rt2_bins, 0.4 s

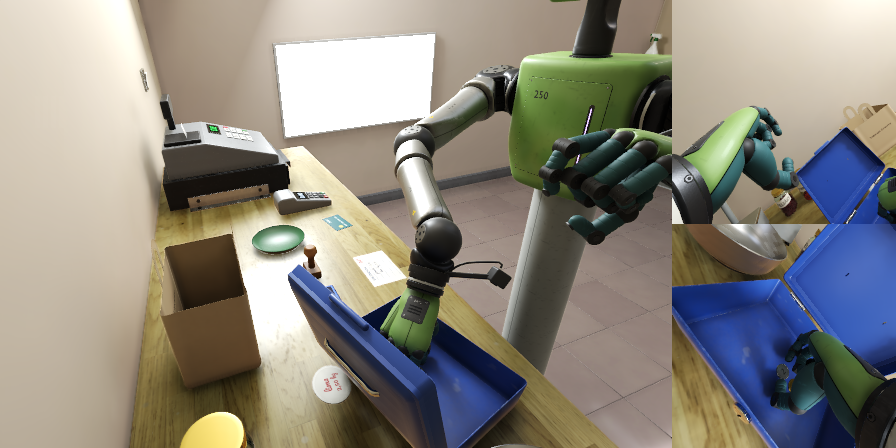R 656 170 1, 3 0 -100, 89 46 2, 18, tips 17 24 107, 17 70 108, 6 44 73, -10 39 63, -21 39 57. L 611 300 334, 68 -35 -64, -57 30 -76, 24, tips 17 -20 106, 16 -74 108, 6 -44 74, -10 -40 66, -22 -39 60. Camera 959 479 513, -43 -77 -48, -86 51 -5

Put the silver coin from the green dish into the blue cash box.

0 128 128 140 128 128 128 209 128 128 128 128 128 128 128 128 128 128 129 129 128 128 129 128 128 128 128 128 128 191 128 128 128 128 128 128 128 128 128 128 128 128 128 128 128
